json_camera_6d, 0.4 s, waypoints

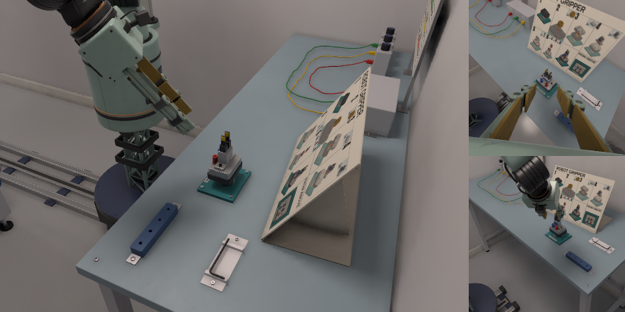R -117 -92 785, 54 59 60, 19 61 -77, 60. Camera 629, 2 -79 -61
{"arm": {"position": [-0.117, -0.092, 0.785], "rotation": [0.820, -0.530, -0.217, 0.189, 0.607, -0.772], "gripper": 0.060}}

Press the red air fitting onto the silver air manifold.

{"done": true}
